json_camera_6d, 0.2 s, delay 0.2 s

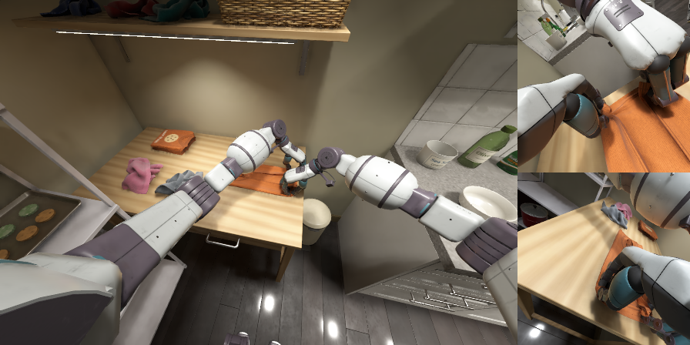R 156 91 815, -1 67 74, -98 -16 13, 1, tips 23 51 149, 30 72 152, 6 73 152. L 176 -10 905, 0 67 75, -98 -16 13, 1, tips 23 -52 149, 30 -73 152, 6 -74 151. Base. Head 12 48. Camera 1507, 0 -67 -74
{"right": {"position": [0.156, 0.091, 0.815], "rotation": [-0.202, 0.721, -0.663, -0.979, -0.155, 0.129], "gripper": 0.001, "thumb": [0.023, 0.051, 0.149], "index": [0.030, 0.072, 0.152], "middle": [0.006, 0.073, 0.152]}, "left": {"position": [0.176, -0.010, 0.905], "rotation": [-0.206, 0.729, -0.652, -0.979, -0.156, 0.135], "gripper": 0.001, "thumb": [0.023, -0.052, 0.149], "index": [0.030, -0.073, 0.152], "middle": [0.006, -0.074, 0.151]}, "base": [0.000, 0.000, 0.000], "head": [0.209, 0.837]}

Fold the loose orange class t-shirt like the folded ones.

{"right": {"position": [0.152, 0.091, 0.816], "rotation": [-0.202, 0.721, -0.663, -0.979, -0.154, 0.131], "gripper": 0.000, "thumb": [0.024, 0.066, 0.144], "index": [0.029, 0.058, 0.148], "middle": [0.007, 0.066, 0.151]}, "left": {"position": [0.172, -0.010, 0.906], "rotation": [-0.206, 0.729, -0.653, -0.978, -0.156, 0.135], "gripper": 0.000, "thumb": [0.024, -0.066, 0.144], "index": [0.029, -0.059, 0.148], "middle": [0.006, -0.068, 0.150]}, "base": [0.000, 0.000, 0.000], "head": [0.208, 0.837]}
